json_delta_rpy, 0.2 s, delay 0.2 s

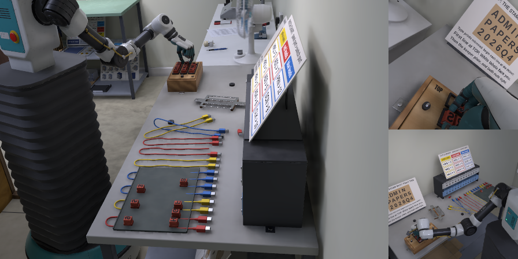R 587 -334 926, 1 1 -100, 38 -92 -1, 11, tips 15 29 124, 15 64 125, 7 45 63, -10 43 56, -22 42 51. Base. Camera -999 -1343 1570, 74 47 -48, 50 -86 -7

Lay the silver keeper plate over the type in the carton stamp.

{"arm": {"position": {"x": 0.1, "y": -0.4, "z": 4.1}, "grip": 0.15}}
